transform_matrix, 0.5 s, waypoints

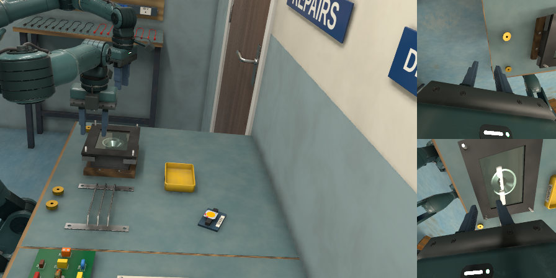R 411 -108 109, -1 -1 -100, 99 -11 -1, 42. L 484 168 141, 0 -1 -100, -49 -87 1, 36. Base. Camera 456 -1119 623, 23 86 -45, 97 -19 13
right matrix: 0.111 0.994 -0.009 0.411 0.994 -0.111 -0.011 -0.108 -0.012 -0.007 -1.000 0.109; gripper: 0.042
left matrix: 0.873 -0.487 0.001 0.484 -0.487 -0.873 -0.010 0.168 0.006 0.008 -1.000 0.141; gripper: 0.036
base: 0.000 0.000 0.000

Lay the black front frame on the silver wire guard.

right matrix: 0.111 0.994 -0.012 0.405 0.994 -0.111 0.000 -0.077 -0.001 -0.012 -1.000 0.108
left matrix: 0.873 -0.487 0.001 0.484 -0.487 -0.873 -0.010 0.167 0.006 0.008 -1.000 0.141
